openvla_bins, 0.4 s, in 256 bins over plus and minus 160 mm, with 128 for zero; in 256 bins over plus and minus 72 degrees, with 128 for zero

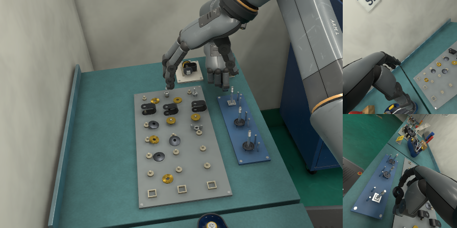R 155 -89 1085, 9 75 66, -7 66 -75, 15, tips 17 24 107, 26 67 109, 6 45 65, -13 42 58. L 58 -81 665, 9 74 66, 100 -6 -7, 96, tips 17 13 122, 29 -106 123, 6 -107 125, -18 -107 121. Camera 753, -8 -74 -66

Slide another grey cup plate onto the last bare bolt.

147 127 134 127 129 127 30 128 128 128 128 128 128 128 128 128 128 128 128 128 128 128 128 128 128 255 128 128 128 128 128 128 128 128 128 128 128 128
